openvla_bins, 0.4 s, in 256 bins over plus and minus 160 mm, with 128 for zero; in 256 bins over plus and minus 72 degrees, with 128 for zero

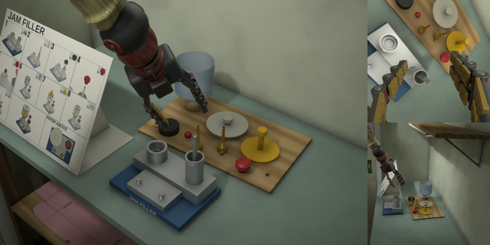R -6 -25 991, 33 46 82, 88 -47 -9, 74. Camera 810, 0 -79 -62

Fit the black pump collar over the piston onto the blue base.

122 120 156 105 95 71 144
